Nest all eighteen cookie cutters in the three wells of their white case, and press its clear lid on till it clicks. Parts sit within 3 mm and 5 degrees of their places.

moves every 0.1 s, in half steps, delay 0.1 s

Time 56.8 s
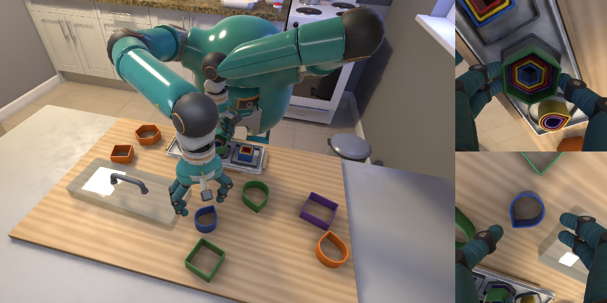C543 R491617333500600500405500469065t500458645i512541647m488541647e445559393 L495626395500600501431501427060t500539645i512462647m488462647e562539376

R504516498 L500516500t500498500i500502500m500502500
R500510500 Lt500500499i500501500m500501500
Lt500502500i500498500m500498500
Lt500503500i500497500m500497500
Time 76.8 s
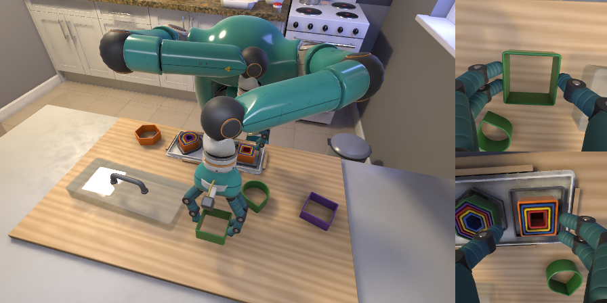C543 R515619392500600502597501476067t500457645i512542647m488542647e441559394 L498616324496598481402499519060t500538645i512461647m488461647e566556368

R399490524504506498500 L530502601502432498500t500496500e531464515
R383498527504508498500 L530502601502432500500e521466515
R375500529504510500500 L530500601502432500500t500495499e517466517
R373500530504510500500i500501500 L530500601502432498500t500496499
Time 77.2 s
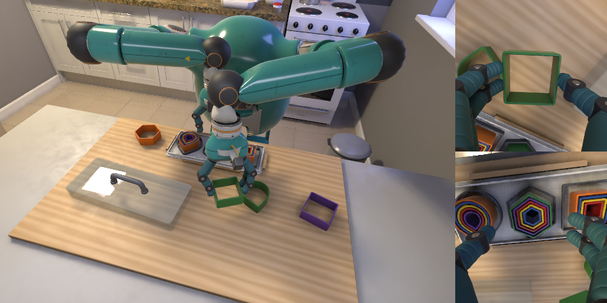C543 R492617397501600504596500471085t500448645i512550647m488551647e420558402 L504616346505598481405499469060t500538646i512461647m488462647e573547371

R375502531504508500500 L530500601502432498500
R373502530504508500500e397506606 L530500601502432500500
R375500531506508500500e405502620 L530500601500432500500
R377500531506510500500e420504627 L528500599500432498500
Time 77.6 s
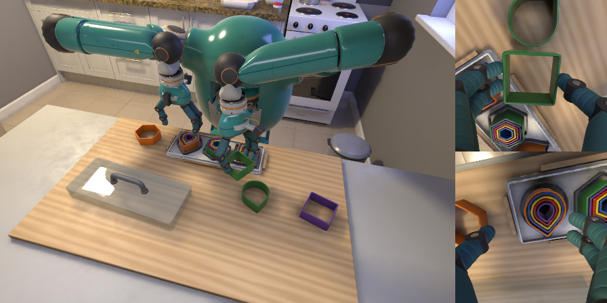C543 R465617404503600507593499465085t500448645i512551647m488551647e395560422 L511616368512598486432498427060t500538645i512461647m488461647e576541375

R389504527504508500500e441506618 L526504591502436498500
R407508524504506500500e457506602 L524506581502444500500i500503500
R437514515e477504567 L517510559502460500500
R464518508502502502500 L510514534502476498500
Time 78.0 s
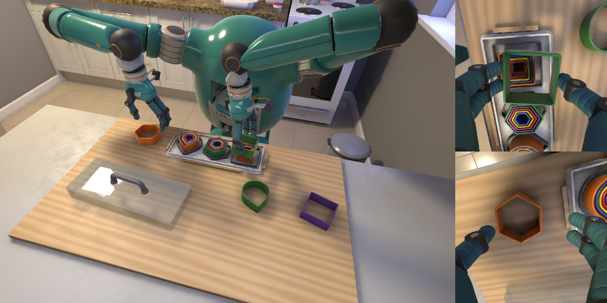C543 R443618409505599509591499459085t500448645i512551647m488551647e381561447 L516617387516598492469498405060t500538645i512461647m488461647e576534379

R484512501500502502500 L505510516502488500500
hold
L500500500
R500500500
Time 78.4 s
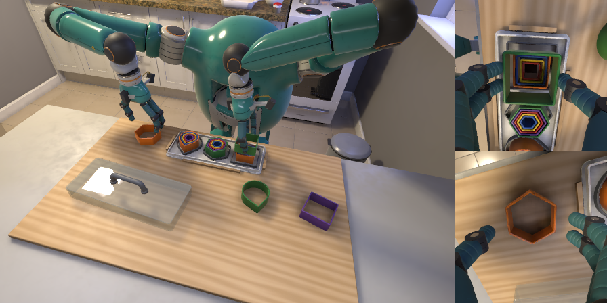C543 R440620410504599509591500459085t500448645i512551647m488551647e379562452 L517618390517598495477499403060t500538645i512461647m488462647e576534379

R500502500t500501500i500499500
R500510500m500499500 L500504498502500498500
R502520502i500499500m500500499 L500508496
R502532500t500506500i500496500m500496500 L500516498502500500500
R502538500t500503500i500497500m500497500 L500522500
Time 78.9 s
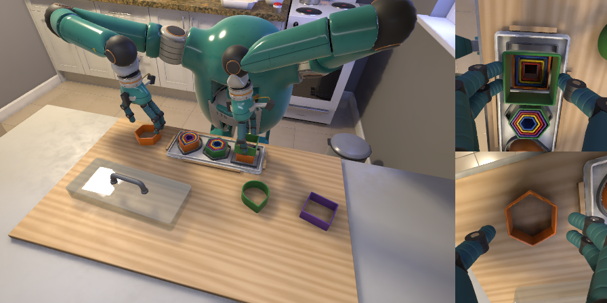C543 R440622410504599509591500459084t500449645i512550647m488550647e379562452 L517619390518598496477500403060t500538645i512461647m488462647e575534379

R502536500t500503500i500496500m500495500 L500530500
R500526500t500506500i500494500m500493500 L500534500
R500514500500502500500t500501500i500497500m500497500 L500530500
R500504500t500501500i500497500m500497500 L500520500t500497500i500502500m500503500
